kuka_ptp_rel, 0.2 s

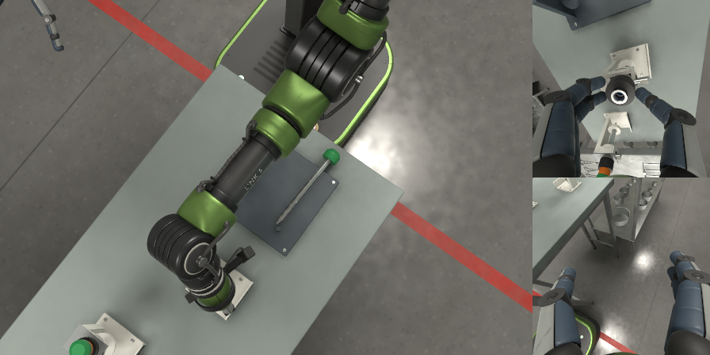R joints 37 8 79 58 -107 12, 546 -338 141, 70 36 -61, 47 -88 2, 126, tips 0 -75 146, 12 74 147, -12 74 147. L joints -1 37 56 -30 -82 -107, 697 243 173, -4 -13 -99, 34 93 -14, 40, tips 0 29 145, 12 -30 147, -12 -27 147. Torso joints 812. Base. Camera 690 358 1309, -17 -12 -98, -59 81 0

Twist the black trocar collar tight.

L: PTP_REL {A1 0.12, A2 -0.60, A3 3.88, A4 0.41, A5 -3.15, A6 -0.43}
L: GRIP(48.8)
L: SET_thumb({thumb_x 0.0, thumb_y 2.0, thumb_z 0.0})
L: SET_middle({middle_x 0.0, middle_y -1.9, middle_z 0.0})
